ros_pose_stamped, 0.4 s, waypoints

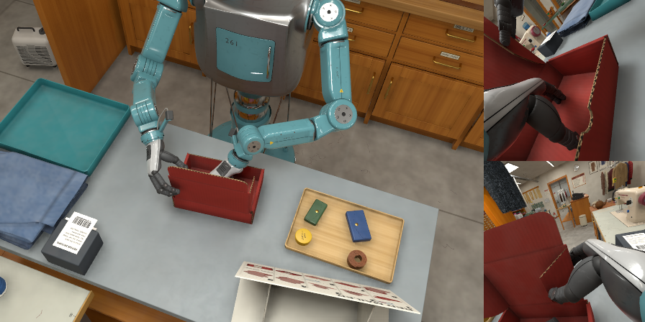R 649 -23 172, 13 84 -52, 98 -18 -5, 48, tips 14 13 124, 21 76 125, 4 76 125. L 552 53 17, 2 0 -100, -82 57 -2, 84, tips 15 3 124, 21 -96 126, 4 -96 125. Base. Camera 1305 332 1337, -55 -15 -82, -31 95 3
right_pose: {position: {x: 0.6495, y: -0.0226, z: 0.1722}, orientation: {x: -0.677, y: -0.551, z: -0.361, w: 0.329}}
right_gripper: {position: 0.0482}
right_thumb: {thumb_x: 0.0141, thumb_y: 0.0129, thumb_z: 0.1243}
right_index: {index_x: 0.0206, index_y: 0.0759, index_z: 0.1251}
right_middle: {middle_x: 0.0045, middle_y: 0.0764, middle_z: 0.1253}
left_pose: {position: {x: 0.5517, y: 0.0529, z: 0.0165}, orientation: {x: -0.466, y: 0.885, z: -0.007, w: 0.008}}
left_gripper: {position: 0.0843}
left_thumb: {thumb_x: 0.0149, thumb_y: 0.0035, thumb_z: 0.1244}
left_index: {index_x: 0.0209, index_y: -0.0956, index_z: 0.1258}
left_middle: {middle_x: 0.0037, middle_y: -0.0961, middle_z: 0.1250}
base: {forward: 0.0000, left: 0.0000, turn_left: 0.000}

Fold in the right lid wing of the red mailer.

right_pose: {position: {x: 0.6513, y: -0.0139, z: 0.1705}, orientation: {x: -0.674, y: -0.556, z: -0.349, w: 0.340}}
right_gripper: {position: 0.0436}
right_thumb: {thumb_x: 0.0151, thumb_y: 0.0106, thumb_z: 0.1244}
right_index: {index_x: 0.0206, index_y: 0.0694, index_z: 0.1251}
right_middle: {middle_x: 0.0045, middle_y: 0.0685, middle_z: 0.1253}
left_pose: {position: {x: 0.5514, y: 0.0547, z: -0.0015}, orientation: {x: -0.470, y: 0.882, z: -0.024, w: 0.016}}
left_gripper: {position: 0.0691}
left_thumb: {thumb_x: 0.0190, thumb_y: -0.0165, thumb_z: 0.1254}
left_index: {index_x: 0.0209, index_y: -0.0958, index_z: 0.1258}
left_middle: {middle_x: 0.0036, middle_y: -0.0961, middle_z: 0.1250}
